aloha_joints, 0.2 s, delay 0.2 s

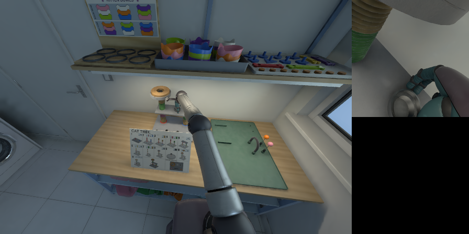R joints -17 76 1 25 -6 42 8, 825 239 202, 0 0 -100, 98 21 0, 70, tips 15 3 125, 24 89 126, 6 87 125, -10 40 65, -21 39 59. Torso joints 773. Base. Camera 26 164 864, 72 8 -69, 11 -99 0
[-0.292, 1.320, 0.021, 0.435, -0.107, 0.739, 0.134, 0.72, 0.015, 0.003, 0.125, 0.024, 0.089, 0.126, 0.006, 0.087, 0.125, -0.010, 0.040, 0.065, -0.021, 0.039, 0.059, 0.773, 0.000, 0.000, 0.000]

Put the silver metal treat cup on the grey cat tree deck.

[-0.292, 1.313, 0.021, 0.441, -0.107, 0.741, 0.134, 0.75, 0.015, 0.004, 0.125, 0.024, 0.089, 0.126, 0.006, 0.091, 0.125, -0.010, 0.041, 0.065, -0.021, 0.039, 0.059, 0.773, 0.000, 0.000, 0.000]
